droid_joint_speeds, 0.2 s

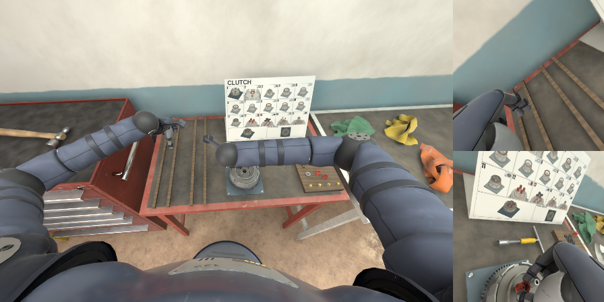R joints 68 13 -100 102 37 -104 127, 471 -24 900, 0 1 -100, 81 -59 -1, 4, tips 15 34 124, 16 60 126, 7 45 62, -10 43 56, -22 41 51. L joints 45 54 -59 106 33 -68 59, 561 277 928, 0 0 -100, -99 -15 0, 84, tips 15 3 125, 24 -97 126, 6 -97 125, -10 -40 66, -22 -39 60. Torso joints 775. Base. Camera 122 6 1476, 58 5 -82, 8 -100 0

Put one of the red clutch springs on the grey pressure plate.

[-0.05, -0.01, -0.03, -0.06, -0.06, 0.05, 0.00, 1.00, 0.000, 0.000, 0.000, 0.000, 0.000, 0.000, 0.000, 0.000, 0.000, 0.000, 0.000, 0.000, 0.000, 0.000, 0.000, 0.00, 0.00, 0.00, 0.00, 0.00, 0.00, 0.00, 0.13, 0.000, 0.000, 0.000, 0.000, 0.000, 0.000, 0.000, 0.000, 0.000, 0.000, 0.000, 0.000, 0.000, 0.000, 0.000, 0.000, 0.000, 0.000, 0.00]
